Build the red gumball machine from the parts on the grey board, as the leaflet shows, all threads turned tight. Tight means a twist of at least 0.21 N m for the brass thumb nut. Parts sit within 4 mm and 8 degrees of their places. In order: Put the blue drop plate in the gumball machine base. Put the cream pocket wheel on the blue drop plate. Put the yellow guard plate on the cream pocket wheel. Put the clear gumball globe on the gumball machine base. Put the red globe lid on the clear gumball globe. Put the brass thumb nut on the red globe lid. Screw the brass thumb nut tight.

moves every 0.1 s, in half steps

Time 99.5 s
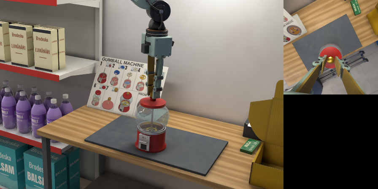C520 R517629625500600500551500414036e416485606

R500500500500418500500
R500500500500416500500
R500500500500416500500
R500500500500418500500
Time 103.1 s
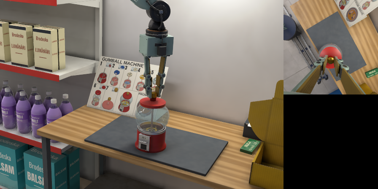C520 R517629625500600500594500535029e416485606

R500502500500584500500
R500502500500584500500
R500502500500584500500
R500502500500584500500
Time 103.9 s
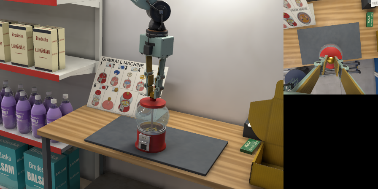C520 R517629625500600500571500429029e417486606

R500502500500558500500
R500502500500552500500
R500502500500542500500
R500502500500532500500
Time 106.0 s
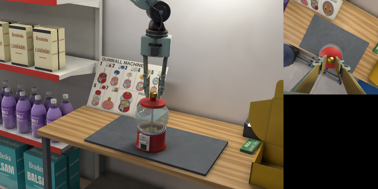C520 R517630625500600500600500493036e417486606

R500500500500426500500
R500500500500442500500
R500500500500460500500
R500500500500480500500
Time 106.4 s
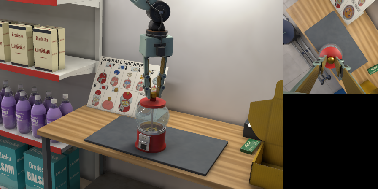C520 R517630625500600500593500536036e417486606

hold
hold
R500500500500502500464
hold
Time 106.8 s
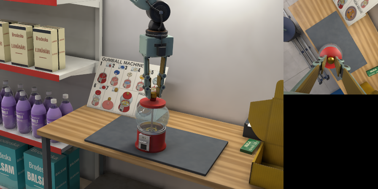C520 R517630625500600500592500538036e417485606

hold
hold
hold
hold
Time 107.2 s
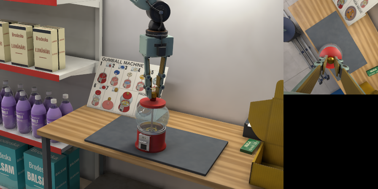C520 R517630625500600500592500538029e417486606

R500500500
hold
R500500500500506500500
R500500500500532500500
R500500500500560500500
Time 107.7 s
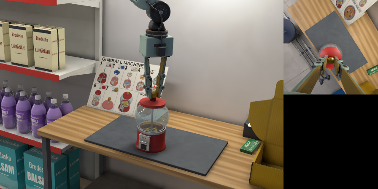C520 R517630625500600500595500531029e417486606

R500500500500572500500
R500500500500574500500
R500500500502574499500
R500500500500574500500
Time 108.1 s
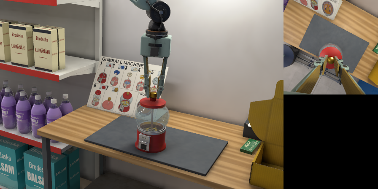C520 R517630625500600500598500479029e417485606

R500500500500576500500
R500500500500576500500
R500500500500572500500
R500500500500564500500
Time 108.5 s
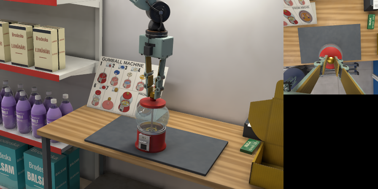C520 R517630625500600500574500433029e417486606

R500500500500558500500
R500500500500552500500
R500500500500542500500
R500500500500532500500
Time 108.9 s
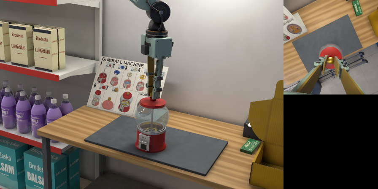C520 R517630625500600500545500411029e417486606

R500500500500518500500
hold
hold
R500500500500502500500
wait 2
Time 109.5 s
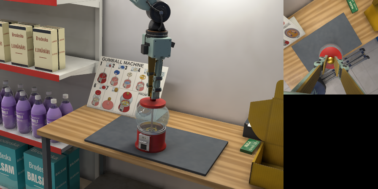C520 R517630625500600500538500407028e417486606

R500500500500502500500
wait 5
R500500500500502500515
hold
hold
hold
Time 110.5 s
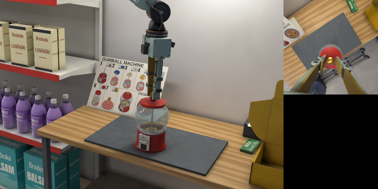C520 R517630625500600500537500407044e417486606

hold
hold
R500490500500500500526
R500474500
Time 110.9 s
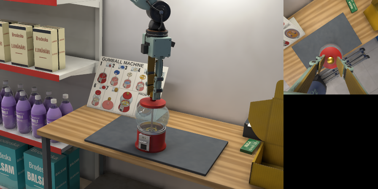C520 R517629625500600500537500407060e417486606

R497450499
R492432497
R469428494
R445434490
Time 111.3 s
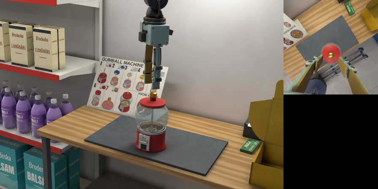C520 R513616624501600500537500407070e412476605

R432442487
R435446488
R449460490
R469474494
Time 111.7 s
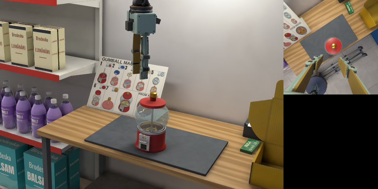C520 R501606622502600500537499407070e401460603

R485490496
hold
hold
hold
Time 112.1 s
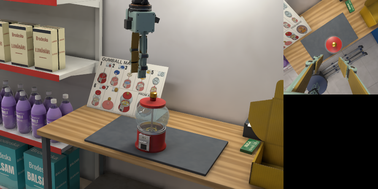C520 R500605621500600500537500407070e400459603

hold
hold
hold
hold
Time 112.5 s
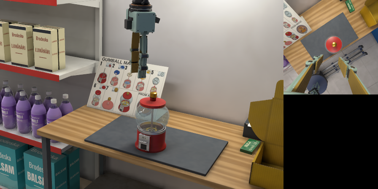C520 R500605622500600500537500407070e401459603

hold
hold
hold
hold
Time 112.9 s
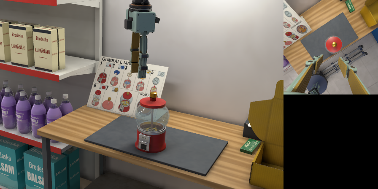C520 R500605622500600500537500407070e401459603

done
